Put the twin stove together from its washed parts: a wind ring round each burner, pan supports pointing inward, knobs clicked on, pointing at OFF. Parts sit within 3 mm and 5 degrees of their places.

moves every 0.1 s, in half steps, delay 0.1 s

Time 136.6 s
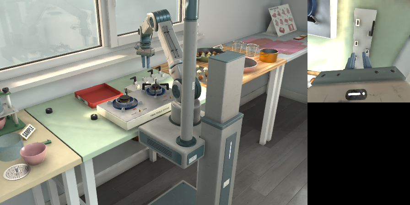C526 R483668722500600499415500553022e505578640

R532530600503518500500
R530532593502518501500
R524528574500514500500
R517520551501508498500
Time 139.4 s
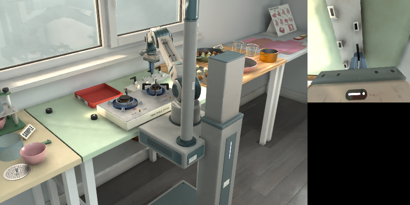C526 R491687746500600500424500565005e507606662

R501456498
R498434496500498500500
R496430489500494500500
R482444464500480500500
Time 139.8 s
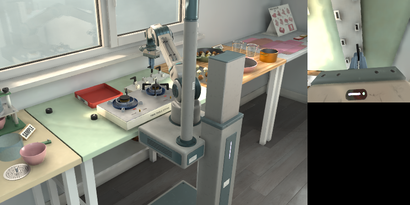C526 R491675745500600501423500564005e507601660

R473466437500468500500
R467480422498462499500
R465484421498460499500
R467484422498460499500
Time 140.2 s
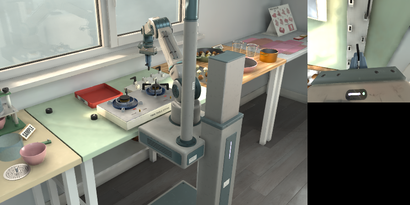C526 R485670731500600501409500542005e505587649

R465482421499460502500
R464484422499460502500
R465488423498460499500
R465490423498460499500
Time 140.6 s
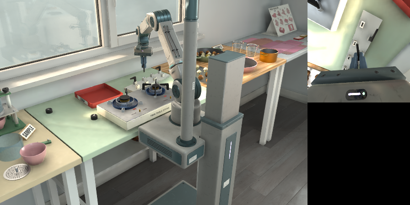C526 R478667717500600501402500518005e505578641

R465490421500460500500
R467490422499462502500
R464492422498460499500
R465494423498460499500
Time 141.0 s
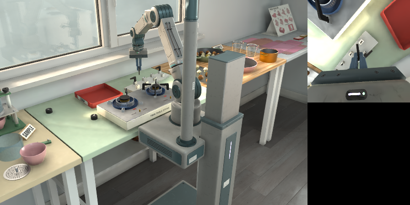C526 R470665699500600500401500486005e506569628

R464494422500460500500
R467494422499462502500
R465494423499460502500
R465496423498460499500
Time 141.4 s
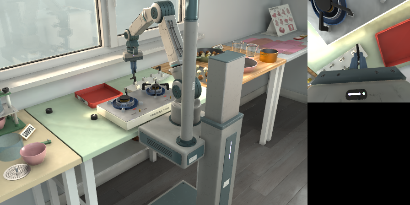C526 R463664682500600500409500458005e507564620

R467496422498460499500
R465498421500462500500
R465498423500462500500
R465498423500460500500
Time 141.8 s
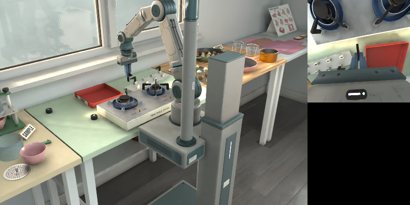C526 R456664666501600501424501435005e508560612

R465500423499460502500
R467500422499460502500
R467502422498460499500
R464504422498460499500
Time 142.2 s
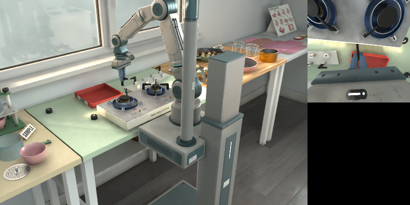C526 R449664652500600501443500418005e508559608

R464508422500460500500
R465508423500462500500
R467510422500462500500
R465514423500460500500e489504494
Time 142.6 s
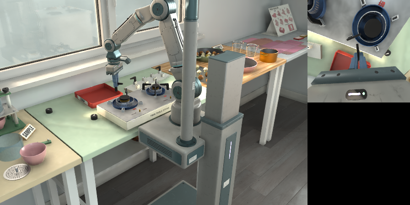C526 R442666636501600501469501405005e507558604

R467516427500462500500
R474512442497470500500
R481508458497480500500
R490504480500490500500
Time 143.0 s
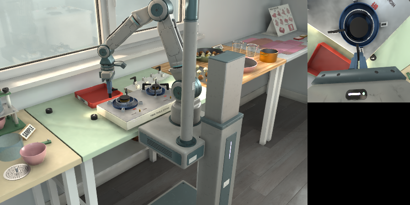C526 R435669621501600500494500400005e504559602

R498502493500496500500
hold
hold
hold
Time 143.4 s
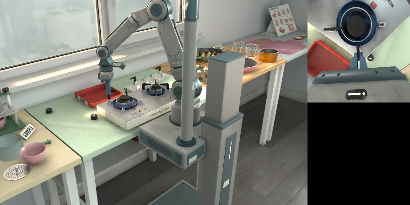C526 R435669620501600500496500400005e503559602

hold
R500512500
R498524499
R498526499
R500520500
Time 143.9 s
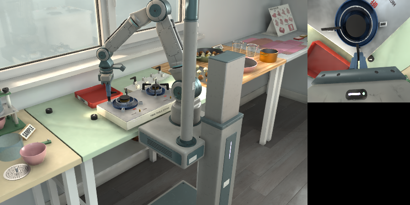C526 R435673620501600500496500400005e501560604

R503518500
R500520500
R500514500
hold
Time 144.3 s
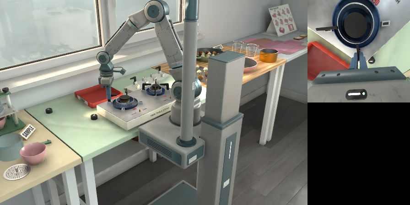C526 R435676620501600500495500400005e500561605

hold
R500502500500500500513
hold
hold
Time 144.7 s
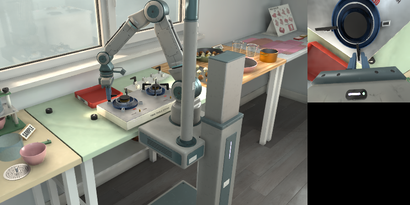C526 R435676620501600500495500400018e500561605

hold
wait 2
R500480500
R500460503
R505446516500496500500
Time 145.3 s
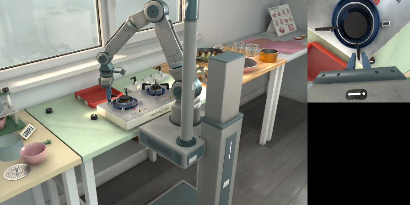C526 R435674620500600500496500400018e502560603

R512446537500490500500
R521462569498482499500
R528480592498474499504
R531492604500472500500
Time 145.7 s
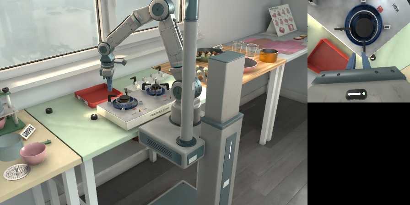C526 R438665630501600500505500400018e507559605

R531494604500470500500
R532496603500470500500
R531502604500470500500
R533506605500472500500
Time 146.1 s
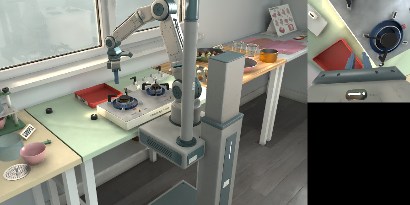C526 R444664652501600500526500403022e509561614

R533508605500472500500
R531510604500472503500
R531510604500470503500
R532512603500470500500
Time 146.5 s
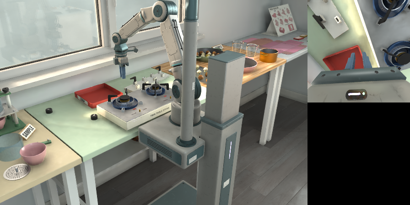C526 R450665671500600500543500410022e510564622

R531518604500472500500
R530522603500472500500
R531526601502472501500
R529532597502472501500
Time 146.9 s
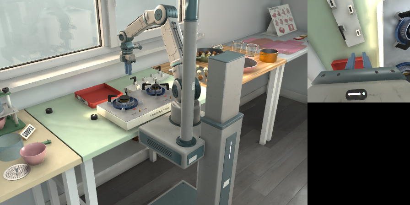C526 R458669695500600500563500422022e512575639

R527534591502474501500
R523530573500480500500
R516522548500486500500
R507512523
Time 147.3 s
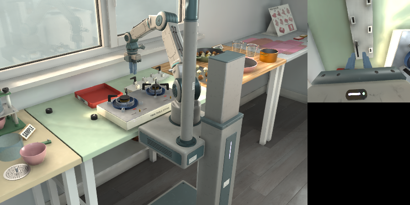C526 R463675711500600499574500433022e513583648

R501502508
hold
hold
R500514497
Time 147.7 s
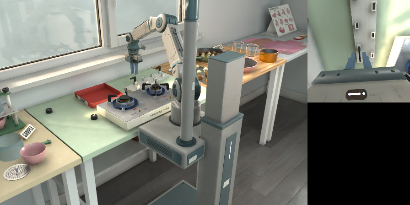C526 R464676714500600500576500435022e513585650

R501528496
R501534496
R501530498
R500528500
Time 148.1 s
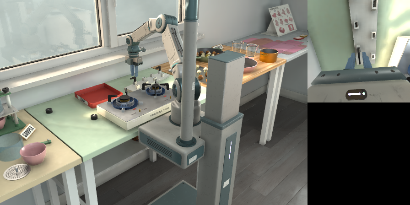C526 R464681714500600500576500435022e513586651

R500528500
R500520500
R500512500
hold
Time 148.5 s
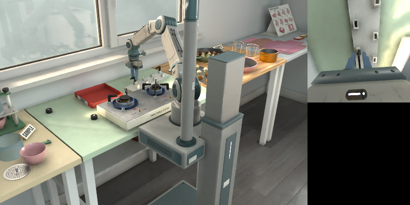C526 R464686714500600500576500435022e512588652

R500502500
R500500500501500498478
hold
hold
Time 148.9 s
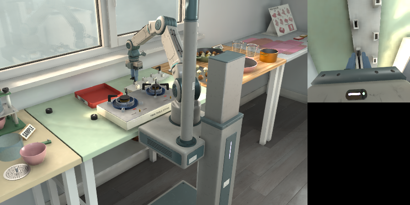C526 R464687714500600500576500435005e512588652

hold
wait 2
R500478500
R498456499
R500436497
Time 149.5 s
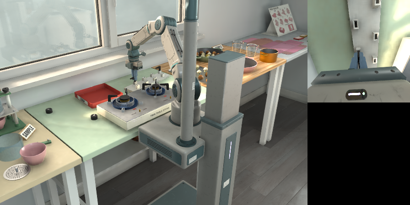C526 R464684714500600500576500435005e512586651

R502432487499502502500
R507440455499512502500
R511454416500524500500
R514464395500528500500
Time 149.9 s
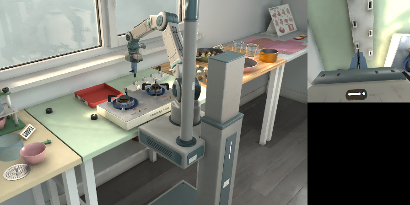C526 R464673710500600500574500432005e514580646

R515468391500530500500
R515470391498530499500
R514470390498530499500
R514470390497530500500
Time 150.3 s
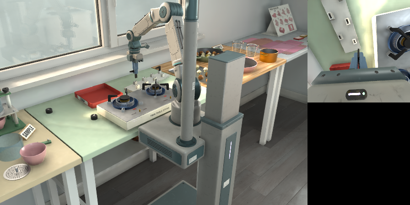C526 R467665685500600501556501417005e518563624

R515472391499530502500
R514474390499530502500
R514480390500530500500
R514496390498530499500
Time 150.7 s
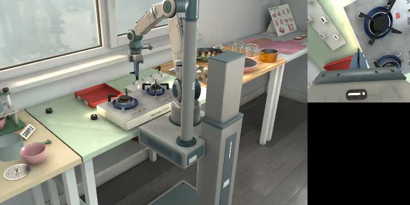C526 R470660665499600501539501408005e521557609

R514514390497530500500
R515524391497530500500
R515530391500528500500
R514532392500528500500
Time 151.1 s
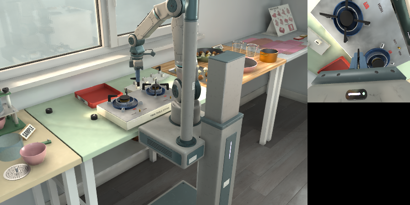C526 R473662642498600500518500402005e525552593

R513532400500528500500
R511524420499522502500
R508518446499516502500
R503508472
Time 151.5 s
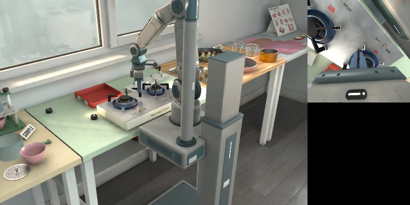C526 R476669620498600501498501400005e529551580

R502502491498502499500
hold
hold
R499512502
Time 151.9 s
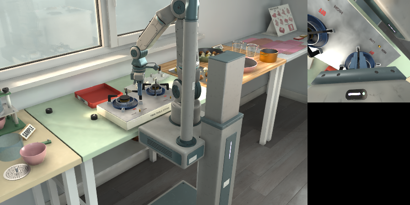C526 R476670618498600500496500400005e529551580

R499522502
R499524502
R500518500
R501518498
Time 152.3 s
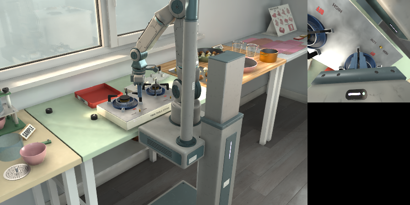C526 R476673619498600500496500400005e527551584

R498520499
R498514499
hold
hold
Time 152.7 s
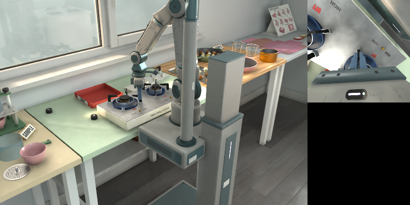C526 R476677619499600500496500400005e525552587

R500502497500500500513
hold
R500502500
hold
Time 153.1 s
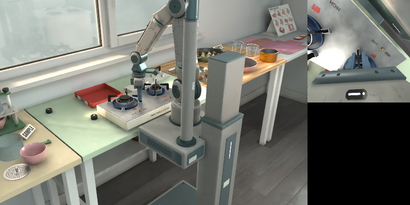C526 R476677618499600501496501400018e525552587

hold
hold
R500478500
R500458503
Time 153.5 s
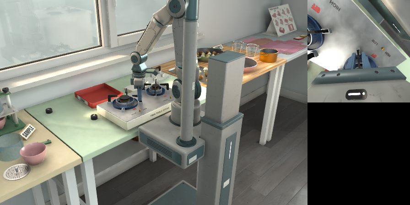C526 R476677618499600500496500400018e526552586

R504446518500498500500
R508448539500494500500
R514464571500488497500
R519482595500482497504
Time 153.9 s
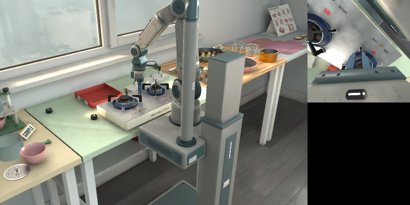C526 R477667622499600500498500400018e529551580

R520492609499480494500
R523494608501480496500
R522494607501480496500
R523496608501480496500
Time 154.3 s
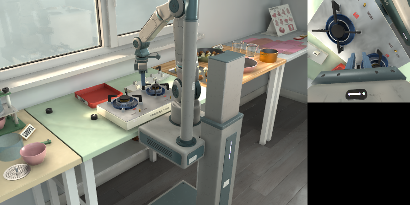C526 R481664646502600500513500401022e526553594

R522500610501480496500
R522500610502480497500e497518576
R520502609502480497500
R522504610502482497500
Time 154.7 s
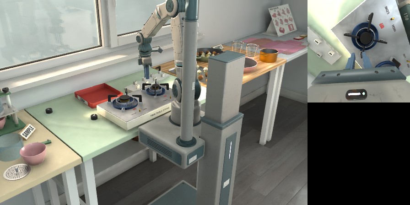C526 R486664668504600501527500404022e524556610

R522506610504480495500
R522506610504480495500
R520506609502480497500
R523508608502482497500
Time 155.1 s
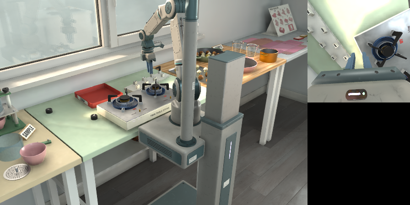C526 R491665691507600503541500409022e524563626

R523508608502480497500
R520510609502480497500
R520512609502480497500
R520514609505480496500
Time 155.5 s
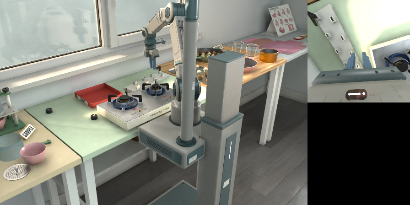C526 R495666714509599505553500415022e524573641

R520514609505480496500
R520516609504482498500
R520520609504482498500
R522524607505480496500
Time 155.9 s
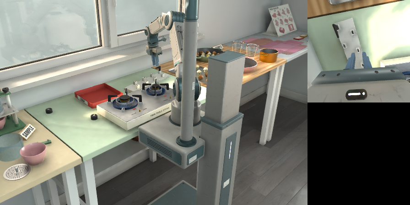C526 R499669733510599508563500422022e524584651

R518526605505480496500
R517526601502482497500
R514522581501486498500
R509518554503490500500
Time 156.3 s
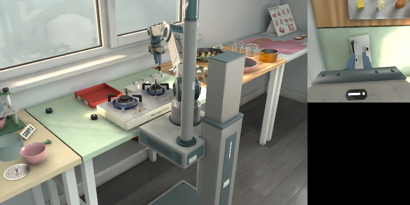C526 R504675757511599511574499433022e521611668

R504506528
hold
hold
hold
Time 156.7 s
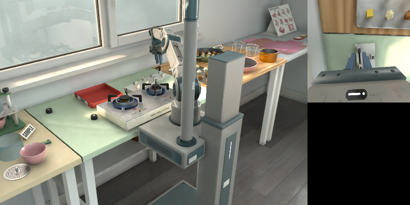C526 R505676762511599513576500435022e520617670

R500500500
hold
R501508498
R501518496
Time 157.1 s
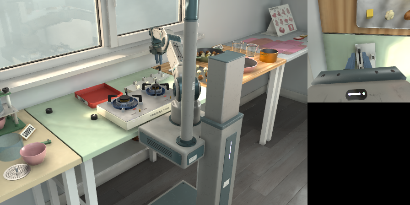C526 R505677762511599513576500435022e520616670

R501528496
R501532498
R500532500
R500530500
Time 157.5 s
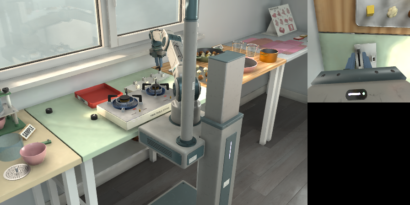C526 R505683762511599513576500435022e521617670

R500522500
R500516500
R500508500
hold
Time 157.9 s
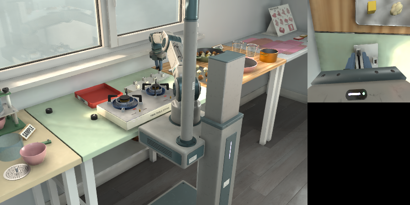C526 R505687762511599513576500435022e521618670

R500500500501500498478
hold
R500500500500500500500
hold
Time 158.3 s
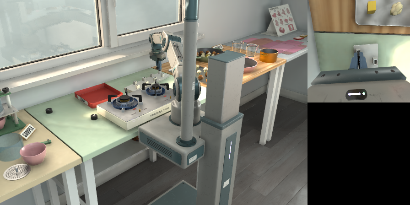C526 R505687762512598513576500435005e521617670

hold
hold
R500478500
R498456499
